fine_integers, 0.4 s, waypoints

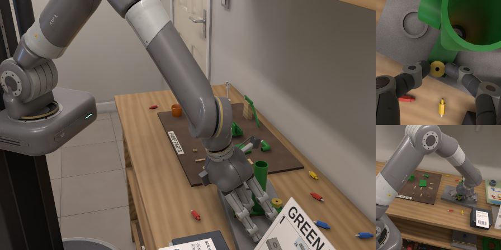R 659 -27 64, 19 29 -94, 77 -63 -4, 20, tips 0 -24 175, 30 112 167, 0 19 177, -30 118 163. Camera 818 -793 675, -31 83 -46, 94 35 0
65853,-2697,6377,-26475,-12392,-4443,2008,0,-2444,17543,3035,11205,16749,0,1894,17702,-3034,11775,16276

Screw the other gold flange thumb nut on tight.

65932,-2709,6359,-24261,-15738,-4014,1755,0,-2084,17445,3034,12324,15811,0,1443,17525,-3034,12356,15797
